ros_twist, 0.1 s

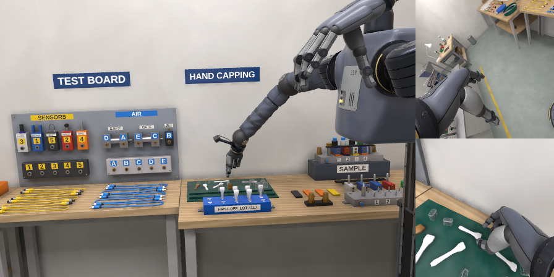R 401 -730 44, 21 -1 -98, -1 -100 0, 17, tips 15 24 124, 16 70 125, 6 44 74, -10 40 66, -22 39 60. L 292 365 485, 0 0 -100, -100 0 0, 96, tips 15 12 123, 21 -106 124, 4 -106 125, -13 -107 122, -28 -104 102. Base. Camera 519 995 505, -2 -99 -17, -100 2 -4

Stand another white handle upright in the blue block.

right_twist: {linear: {x: 0.000, y: 0.000, z: 0.000}, angular: {x: 0.00, y: 0.00, z: 0.00}}
right_gripper: {position: 0.018}
right_thumb: {thumb_x: 0.000, thumb_y: 0.000, thumb_z: 0.000}
right_index: {index_x: 0.000, index_y: 0.000, index_z: 0.000}
right_middle: {middle_x: 0.000, middle_y: 0.000, middle_z: 0.000}
right_ring: {ring_x: 0.000, ring_y: 0.000, ring_z: 0.000}
right_little: {little_x: 0.000, little_y: 0.000, little_z: 0.000}
left_twist: {linear: {x: 0.000, y: 0.000, z: 0.000}, angular: {x: 0.00, y: 0.00, z: 0.00}}
left_gripper: {position: 0.096}
left_thumb: {thumb_x: 0.000, thumb_y: 0.000, thumb_z: 0.000}
left_index: {index_x: 0.000, index_y: 0.000, index_z: 0.000}
left_middle: {middle_x: 0.000, middle_y: 0.000, middle_z: 0.000}
left_ring: {ring_x: 0.000, ring_y: 0.000, ring_z: 0.000}
left_little: {little_x: 0.000, little_y: 0.000, little_z: 0.000}
cmd_vel: {linear: {x: 0.000, y: 0.000}, angular: {z: 0.00}}
